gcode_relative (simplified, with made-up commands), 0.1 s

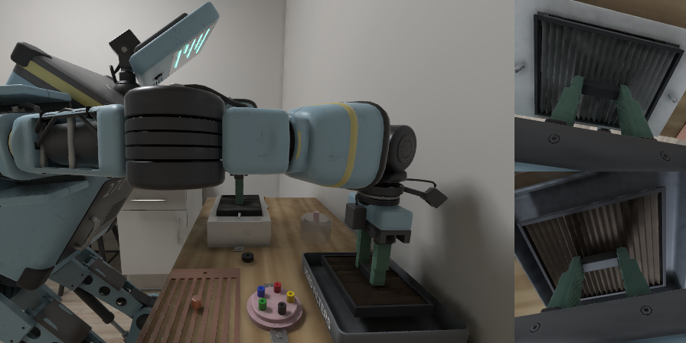R 650 -316 859, 0 -1 -100, -1 -100 1, 39. L 429 -7 896, 1 0 -100, -3 -100 0, 39. Base. Camera 424 -684 1093, 8 98 -18, 100 -8 2

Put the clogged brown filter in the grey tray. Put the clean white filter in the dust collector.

T1 G91 G1 X0.0 Y-0.1 Z-2.3 A0.0 B0.0 C0.0 S33.1
T2 G91 G1 X0.0 Y0.0 Z-2.3 A0.0 B0.0 C0.0 S33.1
